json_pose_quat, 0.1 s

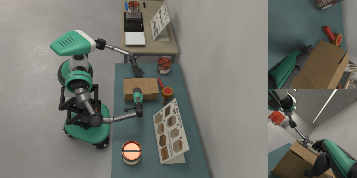R 473 -207 949, 5 73 -68, 3 68 73, 78, tips 15 0 124, 21 93 125, 4 93 126, -13 94 122, -28 95 107. L 558 101 865, -5 -100 0, -43 2 90, 27, tips 55 -104 74, 27 -144 97, 6 -149 107, -17 -139 103, -40 -123 85. Base. Camera 279 -1173 2209, 12 63 -77, 99 -14 4
{"right": {"position": [0.473, -0.207, 0.949], "rotation": [0.015, 0.025, 0.916, 0.400], "gripper": 0.078, "thumb": [0.015, 0.000, 0.124], "index": [0.021, 0.093, 0.125], "middle": [0.004, 0.093, 0.126], "ring": [-0.013, 0.094, 0.122], "little": [-0.028, 0.095, 0.107]}, "left": {"position": [0.558, 0.101, 0.865], "rotation": [0.694, 0.685, -0.172, 0.139], "gripper": 0.027, "thumb": [0.055, -0.104, 0.074], "index": [0.027, -0.144, 0.097], "middle": [0.006, -0.149, 0.107], "ring": [-0.017, -0.139, 0.103], "little": [-0.040, -0.123, 0.085]}, "base": [0.000, 0.000, 0.000]}

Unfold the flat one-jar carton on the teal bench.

{"right": {"position": [0.475, -0.207, 0.949], "index": [0.021, 0.094, 0.125], "little": [-0.027, 0.095, 0.107]}, "left": {"position": [0.557, 0.102, 0.857], "rotation": [0.696, 0.684, -0.171, 0.137], "gripper": 0.030, "thumb": [0.056, -0.104, 0.074], "middle": [0.003, -0.155, 0.100], "ring": [-0.021, -0.149, 0.092], "little": [-0.041, -0.123, 0.084]}}
